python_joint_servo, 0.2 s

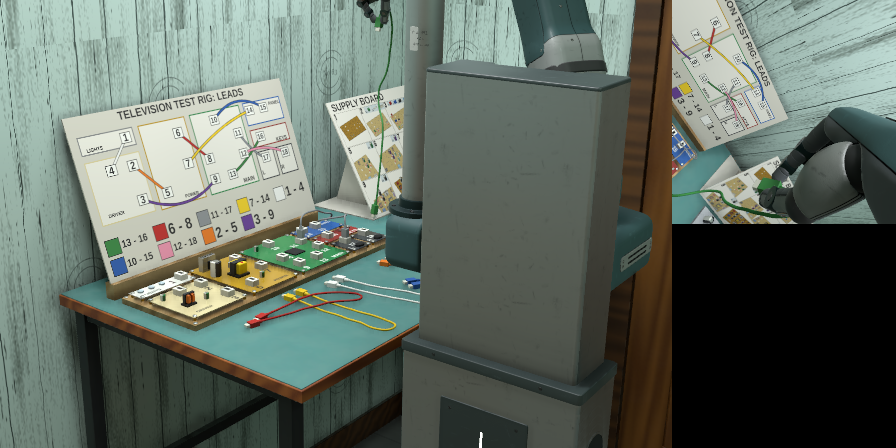R joints -62 19 78 40 -37, 369 557 506, 41 0 -91, -1 100 0, 2, tips 16 35 125, 16 59 126, 7 45 62. Torso joints 695. Base. Camera -1169 -539 698, 75 58 -31, 62 -79 0
arm.servo_j([-1.076, 0.332, 1.356, 0.697, -0.648])
arm.gripper.move(0.002)
arm.move_thumb(0.016, 0.035, 0.125)
arm.move_index(0.016, 0.059, 0.126)
arm.move_middle(0.007, 0.045, 0.062)
torso.move(0.695)
base.move(0.000, 0.000, 0.000)

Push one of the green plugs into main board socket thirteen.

arm.servo_j([-1.119, 0.239, 1.488, 0.679, -0.580])
arm.gripper.move(0.000)
arm.move_thumb(0.017, 0.043, 0.122)
arm.move_index(0.016, 0.051, 0.123)
